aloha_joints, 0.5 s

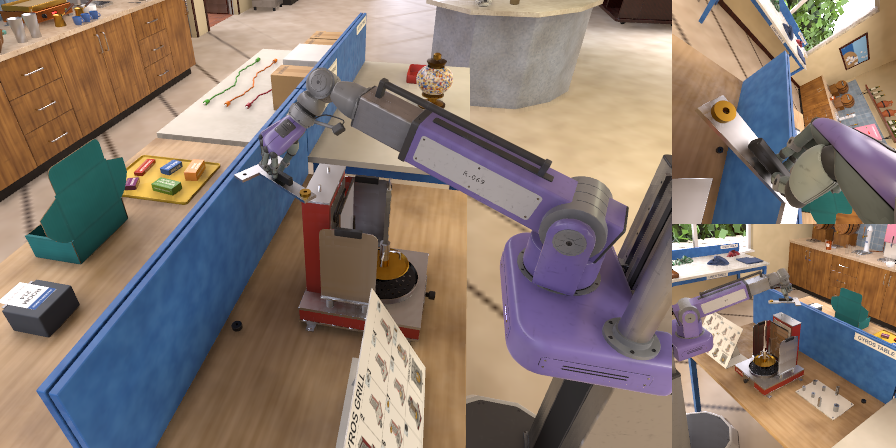R joints 17 106 106 31 -78 -80, 697 -105 472, 29 -19 -94, 55 83 0, 9, tips 15 35 121, 24 59 122, 6 59 123, -8 29 64, -17 31 57. Torso joints 707. Base. Camera 334 810 1021, 19 -79 -59, -97 -23 -1
[0.302, 1.847, 0.106, 0.538, -1.358, -1.390, 0.10, 0.015, 0.035, 0.121, 0.024, 0.059, 0.122, 0.006, 0.059, 0.123, -0.008, 0.029, 0.064, -0.017, 0.031, 0.057, 0.707, 0.000, 0.000, 0.000]

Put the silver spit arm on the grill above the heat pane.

[0.527, 1.866, 0.085, 0.725, -1.725, -1.840, 0.00, 0.015, 0.051, 0.115, 0.022, 0.053, 0.121, 0.006, 0.050, 0.119, -0.008, 0.029, 0.063, -0.016, 0.031, 0.058, 0.707, 0.000, 0.000, 0.000]
